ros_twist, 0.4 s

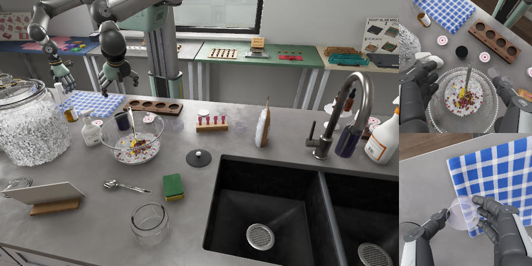R 399 -323 986, 0 -1 -100, -11 99 -1, 48, tips 0 -38 145, 23 21 147, 0 29 147, -23 20 147. L 527 264 1185, -30 -42 -85, -79 61 -2, 99, tips 0 59 145, 23 -58 147, 0 -57 147, -23 -58 146. Base. Camera 1113 936 1597, -69 -38 -62, -47 88 -3

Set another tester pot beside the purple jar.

right_twist: {linear: {x: 0.001, y: 0.237, z: 0.001}, angular: {x: 0.03, y: 0.00, z: 0.04}}
right_gripper: {position: 0.034}
right_thumb: {thumb_x: 0.000, thumb_y: 0.000, thumb_z: 0.000}
right_index: {index_x: 0.000, index_y: 0.000, index_z: 0.000}
right_middle: {middle_x: 0.000, middle_y: 0.000, middle_z: 0.000}
right_ring: {ring_x: 0.000, ring_y: 0.000, ring_z: 0.000}
left_twist: {linear: {x: 0.000, y: 0.001, z: 0.000}, angular: {x: 0.00, y: 0.00, z: 0.00}}
left_gripper: {position: 0.100}
left_thumb: {thumb_x: 0.000, thumb_y: 0.000, thumb_z: 0.000}
left_index: {index_x: 0.000, index_y: 0.000, index_z: 0.000}
left_middle: {middle_x: 0.000, middle_y: 0.000, middle_z: 0.000}
left_ring: {ring_x: 0.000, ring_y: 0.000, ring_z: 0.000}
cmd_vel: {linear: {x: 0.000, y: 0.000}, angular: {z: 0.000}}
